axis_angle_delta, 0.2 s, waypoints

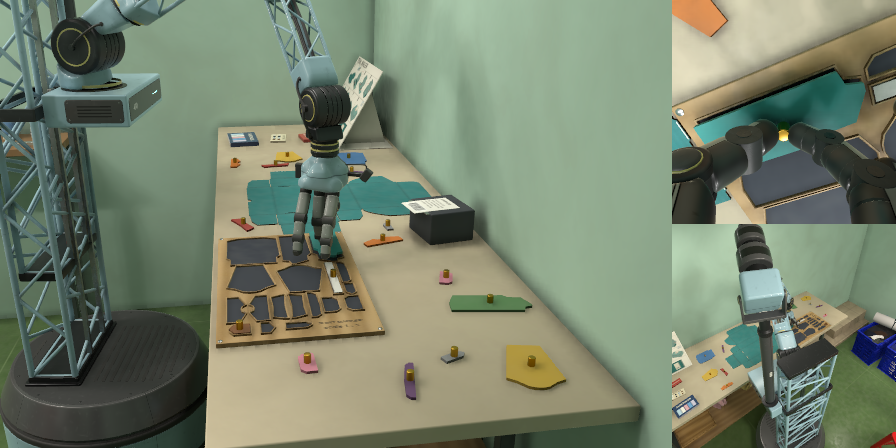R 648 -373 40, -1 0 -100, -30 -96 0, 7, tips 0 -17 175, 30 95 176, 0 13 178, -30 95 176. Base. Camera 649 -1738 582, 2 93 -36, 100 -2 0

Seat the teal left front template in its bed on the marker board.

position: 0.0 0.0 -0.6; rotation: -0.41 -0.86 -0.31 0.2; gripper: 0.0; thumb: 0.0 0.9 -0.3; index: 0.0 0.0 0.0; middle: 0.0 -1.5 -0.6; ring: 0.0 0.0 0.0
base: 0.0 0.0 0.0
